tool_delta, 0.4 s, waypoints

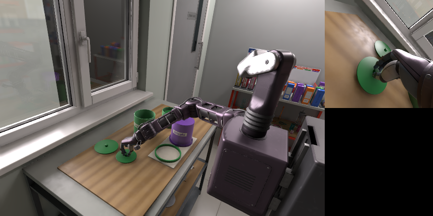R -126 636 756, -7 100 3, -90 -8 44, 8, tips 13 29 104, 20 49 105, 5 51 105, -8 34 54, -18 33 48. Base. Camera 667, 4 43 90, 100 -9 0

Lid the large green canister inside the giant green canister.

R495504446500500500492t501513495i498492497m500493497r500500497l501500498
